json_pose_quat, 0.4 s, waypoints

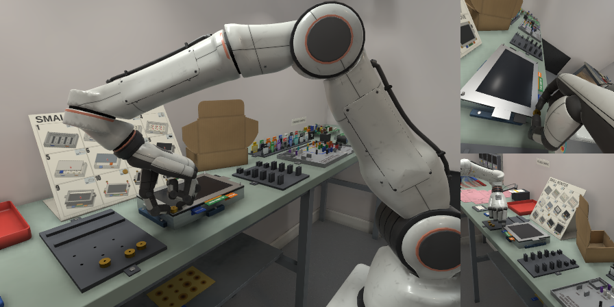R 519 188 42, 0 -6 -100, -30 -95 5, 4, tips 24 48 154, 26 83 156, 9 64 89, -15 61 79, -31 59 72. Base. Camera 11 531 339, 66 -71 -25, -73 -68 -2
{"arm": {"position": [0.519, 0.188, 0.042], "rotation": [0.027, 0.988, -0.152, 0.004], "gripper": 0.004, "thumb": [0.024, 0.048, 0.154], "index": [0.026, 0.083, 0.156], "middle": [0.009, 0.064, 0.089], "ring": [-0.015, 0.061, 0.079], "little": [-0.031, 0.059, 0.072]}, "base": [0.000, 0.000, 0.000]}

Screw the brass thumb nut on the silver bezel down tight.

{"arm": {"position": [0.519, 0.191, 0.040], "rotation": [0.020, 0.851, -0.525, -0.017], "gripper": 0.000, "thumb": [0.025, 0.052, 0.153], "index": [0.025, 0.080, 0.155], "little": [-0.030, 0.058, 0.072]}}
